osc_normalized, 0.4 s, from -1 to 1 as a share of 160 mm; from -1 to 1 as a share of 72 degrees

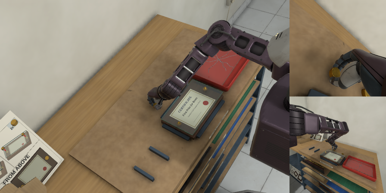R 576 -77 42, 0 0 -100, 99 -17 0, 20, tips 12 23 104, 20 56 105, 5 55 105, -8 33 49, -18 33 45. Base. Camera 17 500 1089, 47 -43 -77, -79 -59 -15

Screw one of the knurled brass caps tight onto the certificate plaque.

[-0.173, 0.047, 0.319, 0.003, 0.000, 0.167, 0.85, 0.005, 0.037, -0.010, -0.002, -0.014, -0.002, 0.000, -0.011, -0.007, 0.001, 0.013, -0.001, -0.001, 0.006, 0.001, 0.000, 0.000, 0.000]
